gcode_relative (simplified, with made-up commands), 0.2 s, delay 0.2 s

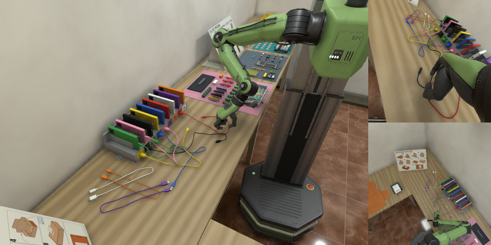R 219 -374 54, 0 8 -100, 49 -87 -7, 13, tips 17 27 107, 17 67 108, 6 43 74, -10 40 66. Base. Camera 1086 -257 789, -73 -28 -63, -34 94 -2

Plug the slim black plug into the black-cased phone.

G91 G1 X0.0 Y0.0 Z0.0 A0.0 B0.0 C0.0 S13.0
